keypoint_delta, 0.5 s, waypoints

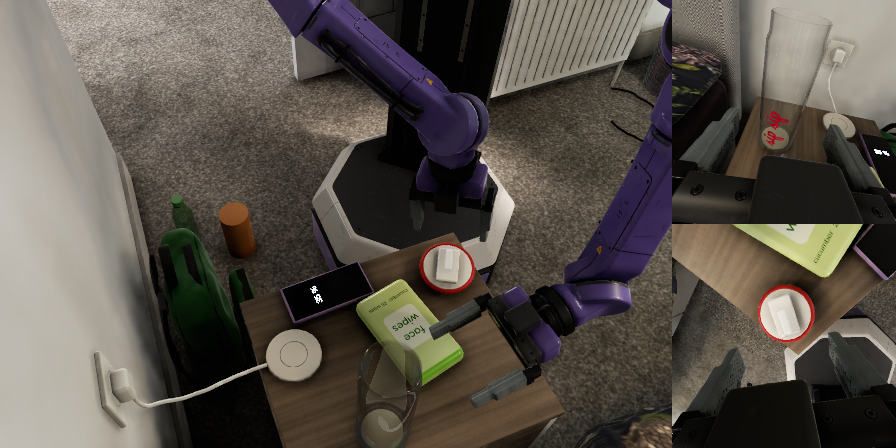R 172 758 563, 12 99 -7, -94 14 32, 94. L 151 739 321, -88 26 -39, -40 0 91, 94. Camera 888, -1 80 60, 100 2 0

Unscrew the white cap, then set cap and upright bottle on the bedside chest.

done
